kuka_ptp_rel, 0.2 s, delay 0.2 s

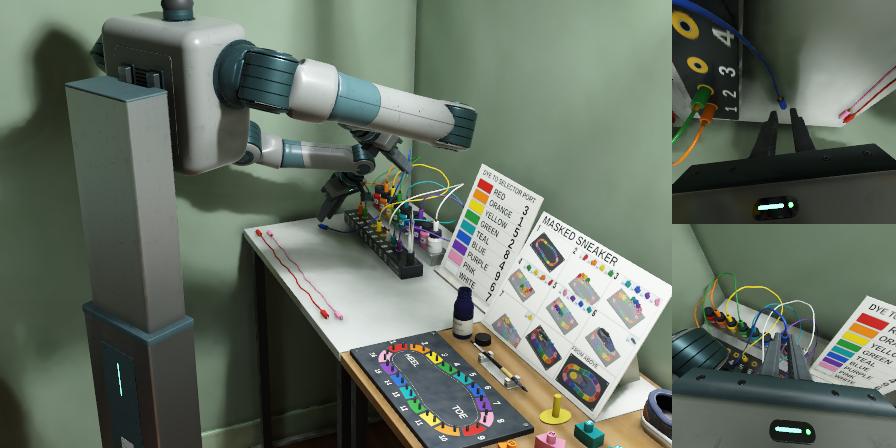R joints 70 29 -93 112 23 -91 97, 684 -123 1082, 70 -14 -70, -18 -98 1, 12. L joints 46 -2 -52 47 4 -101 -58, 679 164 867, 5 58 -81, -100 8 0, 23. Torso joints 927. Base. Camera -1036 -1378 1813, 69 61 -39, 66 -75 -1

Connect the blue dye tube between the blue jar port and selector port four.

R: GRIP(0.4)
L: PTP_REL {A1 0.16, A2 -0.80, A3 -0.09, A4 -2.87, A5 -0.15, A6 2.16, A7 0.21}
